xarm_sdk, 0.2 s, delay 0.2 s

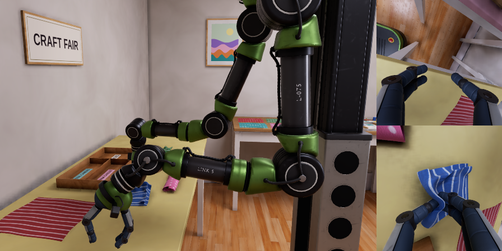R 540 -304 844, 0 42 -91, 0 91 42, 0, tips 0 -7 144, 12 7 146, -12 6 146. L 496 219 903, 21 0 -98, 95 24 20, 46, tips 0 32 145, 12 -31 147, -12 -31 147. Base. Camera 247 924 1326, 6 -98 -18, -100 -6 1
right.set_servo_cartesian([539.9, -304.1, 843.7, 155.1, 0.0, -179.9])
right.set_gripper_position(0)
right.move_thumb(0.0, -7.3, 144.0)
right.move_index(11.5, 6.5, 145.9)
right.move_middle(-11.5, 5.7, 146.2)
left.set_servo_cartesian([496.1, 219.4, 902.7, 168.2, 3.0, 103.5])
left.set_gripper_position(309)
left.move_thumb(0.0, 32.1, 145.4)
left.move_index(11.5, -30.8, 146.7)
left.move_middle(-11.5, -30.9, 146.8)
base.move(0.0, 0.0, 0.0)

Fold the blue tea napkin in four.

right.set_servo_cartesian([539.7, -333.8, 830.1, 151.1, 0.1, -179.9])
right.move_thumb(0.0, 3.5, 138.9)
right.move_index(11.5, -2.7, 141.7)
right.move_middle(-11.5, -4.0, 141.8)
left.set_servo_cartesian([496.1, 219.3, 902.6, 168.2, 3.0, 103.5])
left.set_gripper_position(312)
left.move_index(11.5, -30.9, 146.8)
left.move_middle(-11.5, -31.4, 146.2)
base.move(0.0, -0.1, 0.0)
